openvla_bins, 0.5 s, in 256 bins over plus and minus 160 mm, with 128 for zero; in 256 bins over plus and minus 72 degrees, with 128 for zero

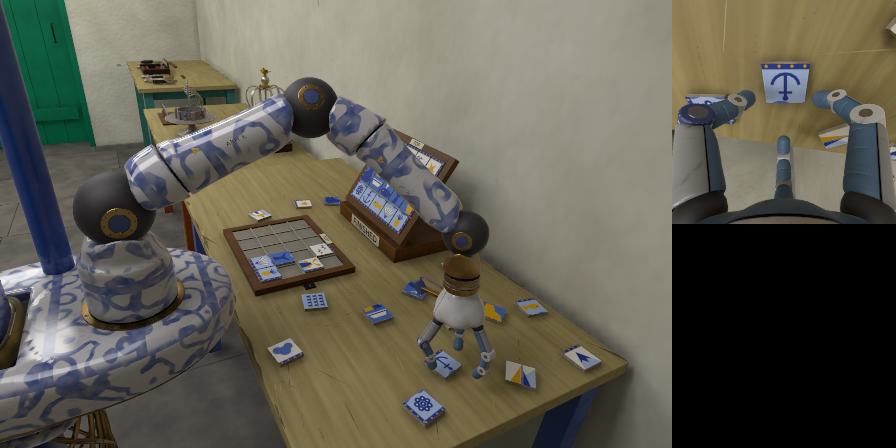R 221 248 804, 4 93 37, 98 -10 15, 72, tips 0 -44 146, 38 22 146, -38 22 146. Base. Camera 626, 4 -88 -47

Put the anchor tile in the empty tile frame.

131 145 133 128 128 128 99 128 137 128 121 124 128 135 124 128 128 128 128
